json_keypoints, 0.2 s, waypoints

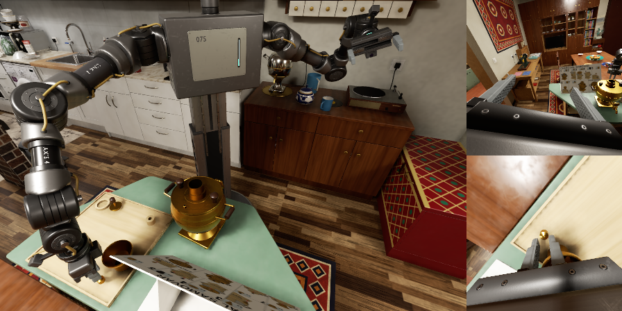R 528 -534 58, 0 0 -100, -97 -23 0, 20. L 445 398 556, 80 -58 -15, -59 -72 -37, 110. Base. Camera 956 -260 713, -75 28 -60, 36 93 -1
{"right": {"points": [528.4, -534.5, 177.9, 547.5, -529.9, 57.9, 508.8, -538.9, 58.0]}, "left": {"points": [348.3, 467.2, 574.4, 406.6, 351.2, 532.2, 482.8, 445.0, 580.2]}, "base": [0.0, 0.0, 0.000]}

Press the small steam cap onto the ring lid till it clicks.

{"right": {"points": [528.5, -534.3, 161.1, 546.7, -530.0, 41.1, 510.2, -538.6, 41.1]}, "left": {"points": [348.4, 467.1, 574.4, 406.7, 351.1, 532.2, 482.9, 444.8, 580.2]}}
